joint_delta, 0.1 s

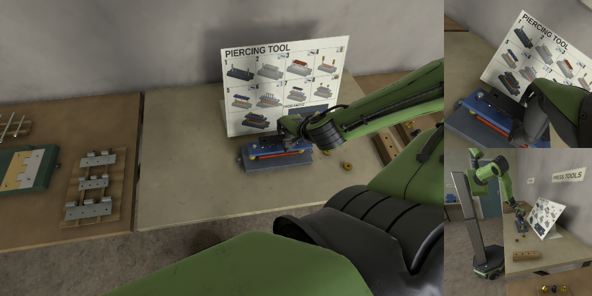R joints -55 110 129 -45 122, 386 -346 110, 2 4 -100, 97 -22 1, 18, tips 16 23 107, 17 68 108, 6 45 62, -10 43 56. Torso joints 795. Base. Camera 113 -26 684, 48 -19 -86, -37 -93 0

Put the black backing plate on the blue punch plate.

R500501501500500485t501515494i503484492m500500500r500500500 B500500500
